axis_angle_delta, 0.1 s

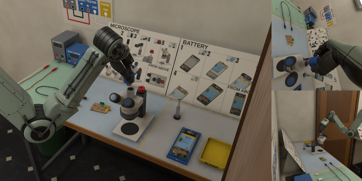R 593 -134 284, 37 -26 -89, 61 79 2, 35, tips 19 28 148, 31 82 150, 8 82 150, -14 51 67. Base. Camera -84 -715 863, 63 50 -59, 63 -77 1

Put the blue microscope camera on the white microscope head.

position: 0.1 -0.7 -0.7; rotation: -0.17 0.02 -0.99 0.4; gripper: 2.0; thumb: 0.3 3.3 -1.0; index: -0.2 -1.7 -0.5; middle: 0.0 -1.6 -0.6; ring: 0.0 -0.1 0.0
base: 0.0 0.0 0.0
